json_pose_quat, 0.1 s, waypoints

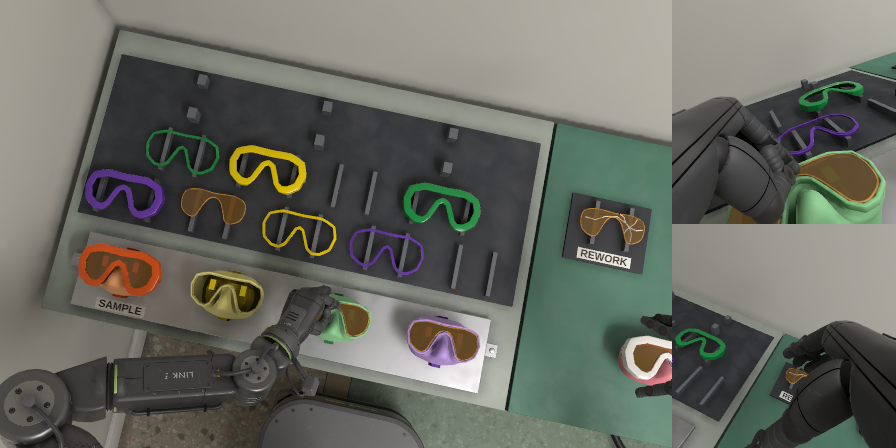R 481 -319 294, -1 46 -89, 100 3 0, 81, tips 12 -9 104, 18 87 105, 3 88 106, -10 88 102, -23 85 88. L 462 105 79, 23 -50 -83, -96 1 -27, 0, tips 18 -37 68, 14 -41 105, 5 -36 63, -8 -34 56, -19 -32 50. Base. Camera 446 114 1146, 14 2 -99, 21 -98 1
{"right": {"position": [0.481, -0.319, 0.294], "rotation": [0.169, -0.678, -0.696, -0.164], "gripper": 0.081, "thumb": [0.012, -0.009, 0.104], "index": [0.018, 0.087, 0.105], "middle": [0.003, 0.088, 0.106], "ring": [-0.010, 0.088, 0.102], "little": [-0.023, 0.085, 0.088]}, "left": {"position": [0.462, 0.105, 0.079], "rotation": [0.092, 0.649, -0.703, 0.274], "gripper": 0.000, "thumb": [0.018, -0.037, 0.068], "index": [0.014, -0.041, 0.105], "middle": [0.005, -0.036, 0.063], "ring": [-0.008, -0.034, 0.056], "little": [-0.019, -0.032, 0.050]}, "base": [0.000, 0.000, 0.000]}

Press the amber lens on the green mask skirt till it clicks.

{"right": {"position": [0.482, -0.319, 0.293], "rotation": [0.169, -0.678, -0.696, -0.163], "index": [0.018, 0.086, 0.105], "ring": [-0.010, 0.089, 0.102], "little": [-0.023, 0.086, 0.087]}, "left": {"position": [0.462, 0.105, 0.063], "rotation": [0.093, 0.653, -0.703, 0.265], "ring": [-0.008, -0.034, 0.055]}}
